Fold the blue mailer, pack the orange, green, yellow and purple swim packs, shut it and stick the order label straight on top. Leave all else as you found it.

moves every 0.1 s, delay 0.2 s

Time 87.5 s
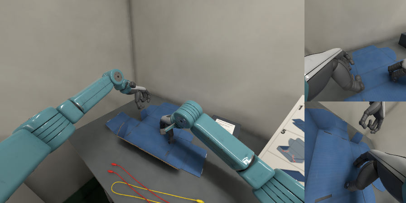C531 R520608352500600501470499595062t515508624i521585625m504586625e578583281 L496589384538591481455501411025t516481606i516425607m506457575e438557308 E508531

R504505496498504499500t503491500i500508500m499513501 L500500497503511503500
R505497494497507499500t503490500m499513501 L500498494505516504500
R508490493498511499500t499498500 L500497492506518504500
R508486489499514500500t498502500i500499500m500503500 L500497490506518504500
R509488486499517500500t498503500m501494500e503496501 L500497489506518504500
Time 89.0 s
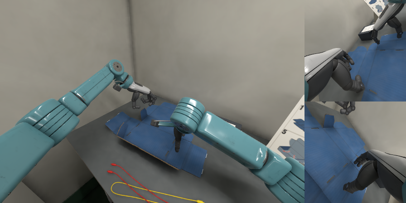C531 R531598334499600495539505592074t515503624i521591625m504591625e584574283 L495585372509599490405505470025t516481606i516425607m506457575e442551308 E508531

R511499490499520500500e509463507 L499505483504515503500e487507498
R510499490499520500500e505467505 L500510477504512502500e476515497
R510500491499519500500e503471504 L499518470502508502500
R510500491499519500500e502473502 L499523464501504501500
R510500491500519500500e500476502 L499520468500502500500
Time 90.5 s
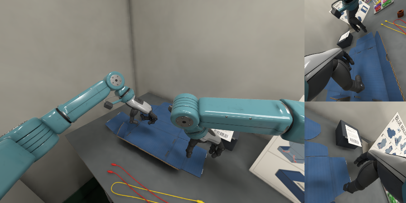C531 R547596318494600497599506511074t515503624i521591625m504591625e589539286 L494593352500600500400500503025t516481606i516425607m506457575e426563304 E508531

hold
hold
hold
hold
L500499500
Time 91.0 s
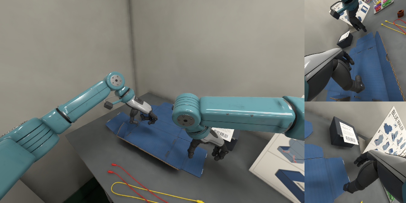C531 R548596317494600497600506505074t515503624i521591625m504591625e589537286 L494593352500600500400500503025t516481606i516425607m506457575e426563304 E508531

L500498499
hold
hold
L500500500
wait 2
Lt501501502i500498503m500500501
Lt501506509i500492511m499498513
Lt502516516i501480517m498488534
Lt500525515i503475513m498458546
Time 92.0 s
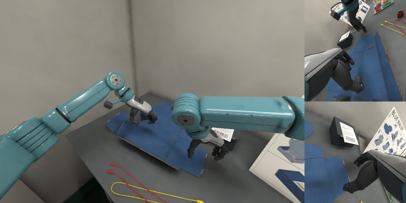C531 R548596317494600497600506505074t515503624i521591625m504591625e589537286 L494593352500600500400500503026t516481607i516424608m506457575e426563304 E508531

Lt498524507i505481505m499445535
Lt498515501m500455516
Li502497499m500474502
Lm500488500
hold
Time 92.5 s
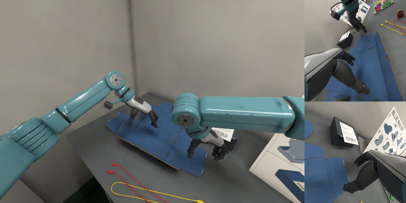C531 R548596317494600497600506505074t515503624i521591625m504591625e589537286 L494593352500600500400500503094t516510624i520396625m504406626e426563304 E508531

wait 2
Ri500501500m500498500
Rt500496501i498505501m500486497
Rt500491500i496510500m500465481
Rt500487499i495512498m501459462
Rt500489498i496509498m502470460
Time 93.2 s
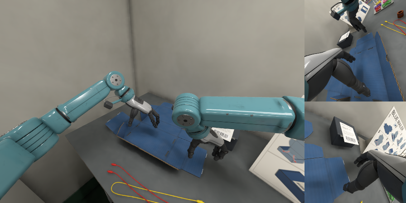C531 R548596317494600497600506505073t515502624i521593626m504587624e589537286 L494593352500600500400500503096t516512623i521397625m504394626e426563304 E508531

Rm502487473
Rm501496489
Rm500498493
Rm500500495
hold
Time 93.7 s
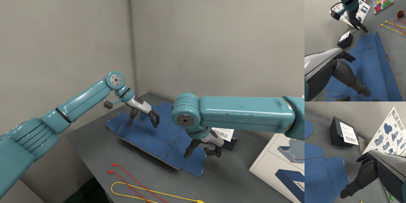C531 R548596317494600497600506505072t515488623i516606624m506544580e589537286 L494593352500600500400500503096t516512623i521397625m504394626e426563304 E508531

hold
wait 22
R500503500t500503501i500497501 L500503500t499498501i501499500
R499519499t500512502i500488502e497498501 L500521500t499490501i501505500m500506499
R500534499t500516501i499483500e491496503 L500539500t500485501i500510500m500511499
R500527499t500514498i500486496e493496502 L500539500i500512500m500511500
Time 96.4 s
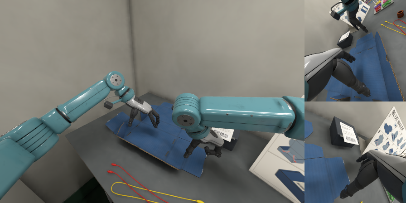C531 R548597317494600497600506505072t515488623i516605624m506544575e589537286 L494593352500600500400500503096t516511623i521397625m504394626e426563304 E508531

Rt500510493i500489489 L500526500501500500500i500511499m500512500
Rt500510486i501489484 L500512499i500505500m500511500
Rt501510485i501490487 Lt499499498i500504500m500505500
Rt500507490i500497493 Lm500504500
Rt500505494i500498498 Lt499500500i500501500m500501500
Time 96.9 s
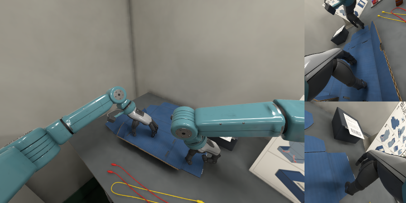C531 R548606316494600497600506505038t515509618i516581615m506544575e587536287 L494608352500600500400500503069t516495625i521413625m504411625e426570302 E508531

Rt500503498m500500499 Lt500493500i500505500m500503500
Rt500500499 L500501500t501485500i500510500m500506500
Rt500503499i500497499 L500504500t501479498i500514499m500508499
Rt500501500i500499500 L500507500t500503500i500496500m500499500
L500510500t500509500i500490500
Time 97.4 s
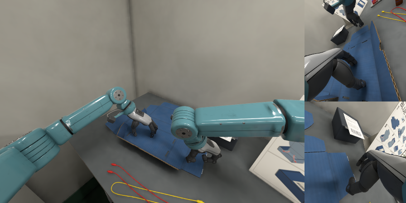C531 R548606316494600497600506505027t516517607i516576607m506544574e587536287 L494608352500600500400500503057t515489625i521419625m504416625e425570302 E508531

Rm500500501 L500513500t500513500i500487500
R500501501i500501500 L499516500t500513500i500490500
L497518500t500513500i500493500
L496521500t499513500
Lt499514500m500498501
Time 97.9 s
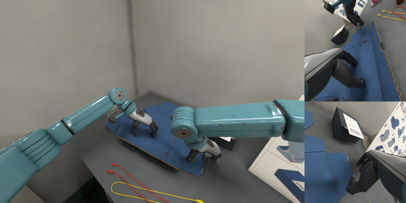C531 R548606317494600497600506505026t516519607i516575607m506544574e587536287 L494608353500600501400500503057t516486624i521414625m504416625e426570302 E508531

Lt499515500
L496522500t499516500i500496500
Lt499516500
Lt499516500i500498500m499496501
R500502502 Lt499517499m499495501
R500511503501500500500e498499501 L494523500i500499500
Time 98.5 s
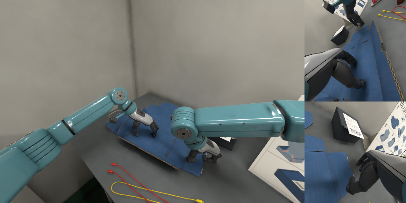C531 R548606317494600497600506505026t516519607i516575607m506544575e587536287 L495608353500600501400500503059t516488624i521412625m504417625e426570303 E508531

R500520504502500501500e497499501 L493524500t499518499m500494501
R499515504e497499501 Lm500493501
R500506503 Lt500506500i500502500m500497500
L493524500t500497500i500505500m500501500
Lt500492500i500509500m500503500
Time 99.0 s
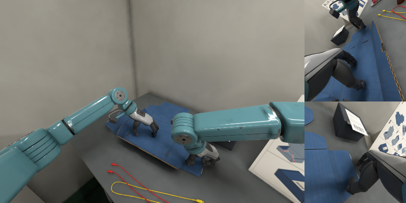C531 R548611317493600499600507506026t516519607i516575607m506544575e585536288 L495608353500600501400500503061t515491624i521413625m504416625e426570303 E508531

hold
Lt500495500i500508500m500502500
Lt500497500i500506500
R500502504 Lt500499501i500504501m500500501
Lt500500501
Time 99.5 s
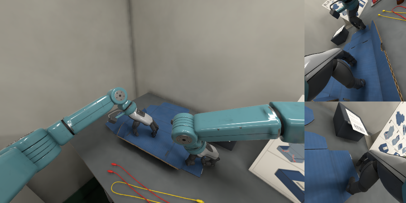C531 R548611317493600499600507506026t516519607i516575607m506544575e586536288 L495608353500600501400500503059t515488624i521413625m504416625e426570303 E508531

R499502503 Lt500501501i500503500
R499502503500500500500 Lt500502501
Lm500499500
R500501502
R500502502
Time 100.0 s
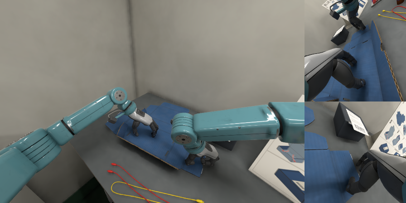C531 R548612318493600499600507505026t516519607i516575607m506544575e585536288 L495608353501600501400500503059t515488624i521413625m504416625e426570303 E508531

R499505502 Lt500503501
R499507502
R499507502
R499506503
R498506504i500500501
R496506505t501500500
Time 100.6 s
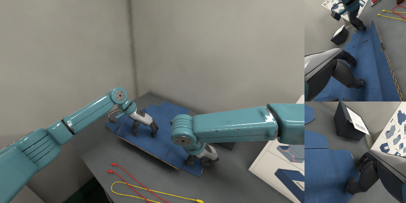C531 R548613318493600500600507505026t516519606i516575607m506544575e585537288 L495608353500600501400500503059t515488624i521413625m504415625e426570303 E508531

R493505506i500500502
R492505507 L495525500
R493505506 Lt500503500
hold
Ri500496501 Li500502501
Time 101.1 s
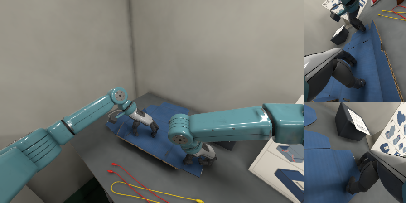C531 R546613319494600500600506505027t516519606i516577607m506544575e583538289 L495608353500600502400500503059t515488624i521413625m504416625e426570303 E508531

hold
Ri501495501
R496506505i501494501
Ri501493501
R497503505
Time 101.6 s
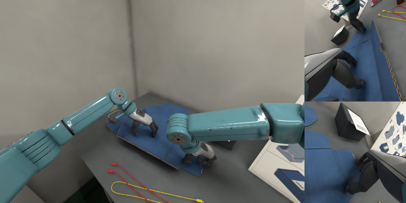C531 R546613319494600500600506504028t517519606i516579607m506544575e582538289 L495608353501600502400501503059t515488624i521413625m504415625e426571303 E508531

R497501504499499503500i501492501
R497499504499499504500i501492500
R497497503500499504500i501491499
R497497503500499503500
Ri502490497
hold
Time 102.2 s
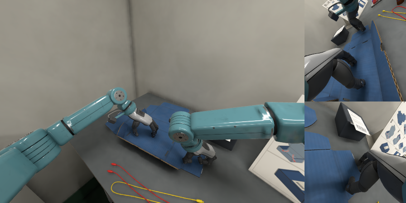C531 R546611319491600500600509504027t517519606i516578610m506544575e584537288 L495608353501600501400501503059t515488624i521413625m504415625e426571303 E508531

hold
R497495504499499506500i502490496
R497489505499499512500
R495485506500499515500i502490495
R492483508500499514500i502490496
